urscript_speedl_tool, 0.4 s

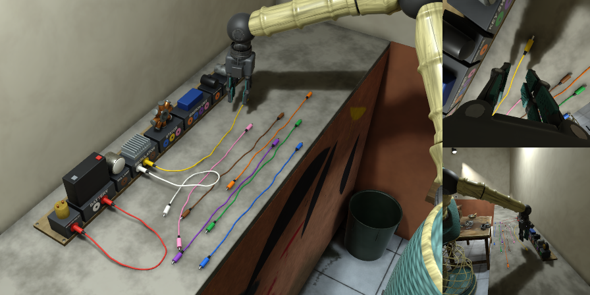R 58 958 1299, -1 100 0, 97 1 -25, 33. Base. Camera 2053, 0 67 74, 100 0 0

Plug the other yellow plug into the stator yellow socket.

speedl(in_tool([0.076, 0.029, 0.049, -0.01, 0.01, 0.17]), a=5)
rq_move(181)
set_base([0.000, 0.000, 0.000])
